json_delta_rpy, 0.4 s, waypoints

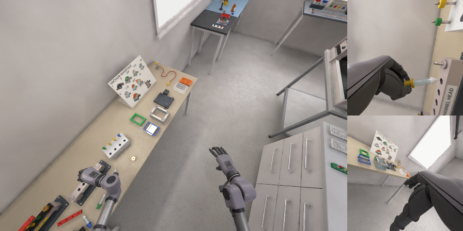R 324 -255 208, 33 9 -94, 91 25 34, 96, tips 15 -12 123, 26 105 124, 5 106 125, -16 106 122, -40 102 103. L 225 544 171, -27 82 -51, -71 -53 -46, 9, tips 16 -35 124, 22 -61 126, 5 -57 124, -12 -43 56, -28 -41 51. Base. Head 0 62. Camera 224 0 968, 47 0 -88, 0 -100 0

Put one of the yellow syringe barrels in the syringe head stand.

{"right": {"position": {"x": 0.2, "y": -0.1, "z": 0.1}, "rotation": {"roll": -0.1, "pitch": -0.1, "yaw": 0.0}, "thumb": {"thumb_x": 0.0, "thumb_y": 0.1, "thumb_z": 0.0}}, "left": {"position": {"x": -41.5, "y": 46.7, "z": -6.1}, "rotation": {"roll": 12.8, "pitch": 13.9, "yaw": -5.5}, "grip": 0.00, "thumb": {"thumb_x": 1.1, "thumb_y": -9.0, "thumb_z": -3.0}, "index": {"index_x": -1.0, "index_y": 10.0, "index_z": -4.0}, "middle": {"middle_x": 0.0, "middle_y": -0.4, "middle_z": -0.3}, "ring": {"ring_x": 0.1, "ring_y": 0.0, "ring_z": -0.1}, "little": {"little_x": 0.2, "little_y": -0.1, "little_z": -0.1}}}
